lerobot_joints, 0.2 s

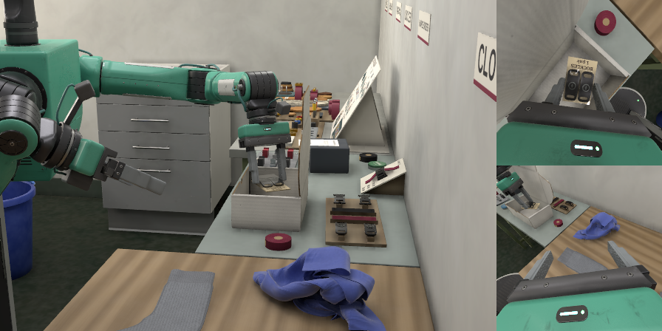R joints -21 49 69 119 -82 88 -34, 386 -572 218, 78 36 -51, 49 -86 14, 110. L joints 84 5 -80 79 -98 79 1, 620 -150 95, 10 -32 -94, -95 -31 1, 55. Torso joints 522. Base. Camera 512 -1534 513, 4 96 -27, 100 -4 0
{"right_j1.pos": -20.6, "right_j2.pos": 49.0, "right_j3.pos": 69.2, "right_j4.pos": 119.5, "right_j5.pos": -82.0, "right_j6.pos": 87.7, "right_j7.pos": -33.6, "right_grip.pos": 100, "left_j1.pos": 83.7, "left_j2.pos": 4.8, "left_j3.pos": -79.5, "left_j4.pos": 78.5, "left_j5.pos": -98.1, "left_j6.pos": 78.5, "left_j7.pos": 0.7, "left_grip.pos": 50, "t1.pos": 521.8, "forward.pos": 0.0, "left.pos": 0.0, "turn_left.pos": 0.0}

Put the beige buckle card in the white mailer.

{"right_j1.pos": -20.6, "right_j2.pos": 49.0, "right_j3.pos": 69.2, "right_j4.pos": 119.5, "right_j5.pos": -82.0, "right_j6.pos": 87.7, "right_j7.pos": -33.6, "right_grip.pos": 100, "left_j1.pos": 81.2, "left_j2.pos": 4.7, "left_j3.pos": -81.5, "left_j4.pos": 78.2, "left_j5.pos": -100.2, "left_j6.pos": 76.2, "left_j7.pos": 0.5, "left_grip.pos": 46, "t1.pos": 521.8, "forward.pos": -0.1, "left.pos": -0.1, "turn_left.pos": 0.0}
